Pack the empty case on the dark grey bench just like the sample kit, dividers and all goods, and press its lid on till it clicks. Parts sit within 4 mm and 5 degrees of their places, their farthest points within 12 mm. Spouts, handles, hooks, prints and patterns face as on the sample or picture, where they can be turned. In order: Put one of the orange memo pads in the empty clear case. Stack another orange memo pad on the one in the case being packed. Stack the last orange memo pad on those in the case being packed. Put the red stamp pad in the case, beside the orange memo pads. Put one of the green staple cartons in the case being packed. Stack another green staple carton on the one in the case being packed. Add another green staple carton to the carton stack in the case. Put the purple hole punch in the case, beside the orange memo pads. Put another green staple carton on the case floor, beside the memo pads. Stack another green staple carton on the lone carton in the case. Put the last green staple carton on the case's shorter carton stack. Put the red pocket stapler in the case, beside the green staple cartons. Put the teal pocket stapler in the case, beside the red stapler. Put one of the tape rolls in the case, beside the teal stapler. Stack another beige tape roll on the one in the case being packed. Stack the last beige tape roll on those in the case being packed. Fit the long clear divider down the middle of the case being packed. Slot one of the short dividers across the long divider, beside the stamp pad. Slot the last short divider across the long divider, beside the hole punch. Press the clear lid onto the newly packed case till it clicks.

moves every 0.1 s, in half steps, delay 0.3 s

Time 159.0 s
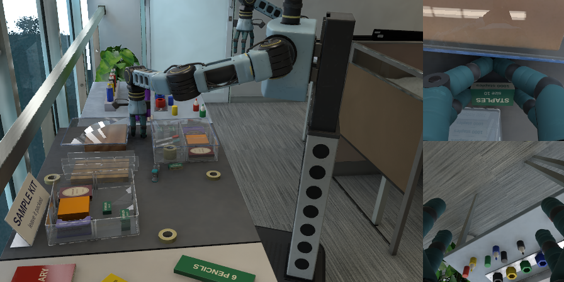C525 R540598708500600500458500409090t519447631i519553631m481553631r481447631e607577720 L436656603500600500477500597000t519506630i519493631m481470631r481528631e482589543

L504432468500478500500
L504452450500466498500
L504472428500450498500
L504486410500436498500
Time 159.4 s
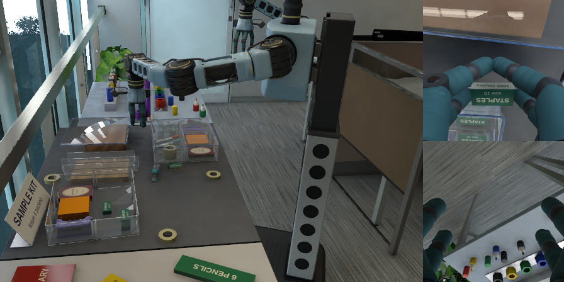C525 R540598708500600500458500409090t519447631i519553631m481553631r481447631e607577720 L436644601499600500473500596000t519506630i519492630m481470631r481528631e481584539

L503496394500424500500
L504498384500416500500
L504500380500410500500
L506500378500410498500i500504499
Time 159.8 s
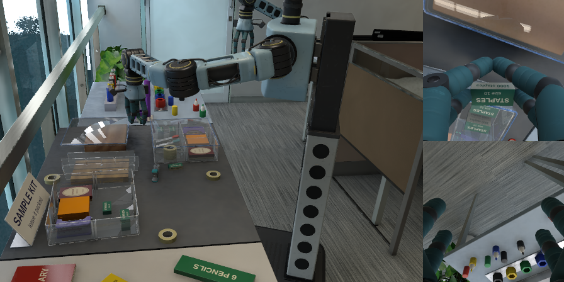C525 R540598708500600500458500409090t519447631i519553631m481553631r481447631e607577720 L436641589500600500445500583000t519506630i519492630m481470631r481528631e483584528

L506500376500408498500e538490416
L506498376500410498500
L506500376500408500500
L506500376498410500500
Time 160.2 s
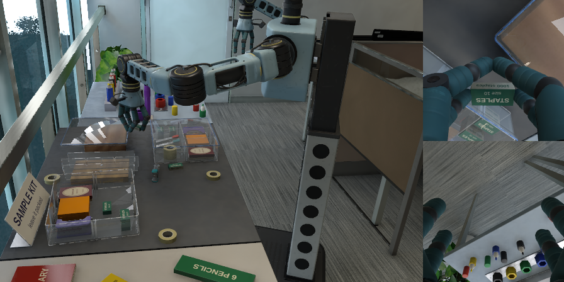C525 R540598708500600500458500409090t519447631i519553631m481553631r481447631e607577720 L436641570500600500412499548000t519506630i519492630m481470631r481528631e488583513

L506500376498410500500
L506498378500410498500
L506498378500408498500
L506498378500408500500
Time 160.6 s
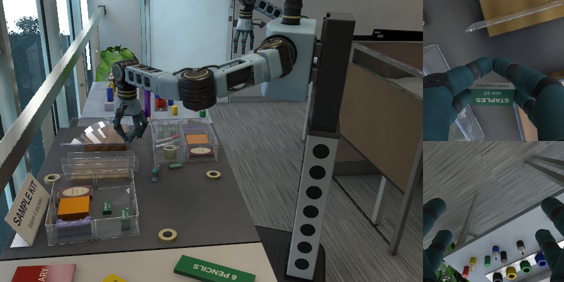C525 R540598708500600500458500409090t519447631i519553631m481553631r481447631e607577720 L437641550499600500400499500000t519506630i519493631m481470631r481528631e496581501

L504498378498408500500
L506500378498410500500i500503498
L506500378500410500500
L506498378500410500500
